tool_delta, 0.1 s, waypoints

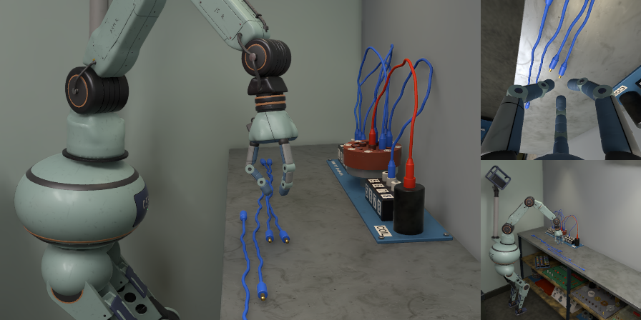R 57 326 1023, 4 98 -18, 100 -6 -7, 25, tips 0 -20 147, 18 10 147, -17 10 147. Base. Camera 432, -1 25 97, 100 5 0

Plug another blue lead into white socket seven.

R501494509503503495501t500499500i500500500m501499500 B500500500
